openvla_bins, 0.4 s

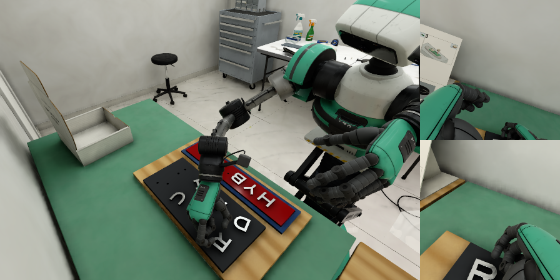R 23 235 538, 37 88 31, -64 48 -60, 19, tips 16 23 107, 17 71 108, 6 43 74, -10 40 66, -21 39 60. L 189 37 383, -74 25 63, 40 -60 70, 96, tips 15 12 123, 21 -106 124, 4 -106 125, -13 -107 122, -28 -104 102. Camera 573, -1 -79 -62

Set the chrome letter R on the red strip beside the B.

129 147 130 127 129 130 52 128 128 128 128 128 128 128 128 128 128 128 128 128 128 128 128 128 128 128 128 128 255 128 128 128 128 128 128 128 128 128 128 128 128 128 128 128
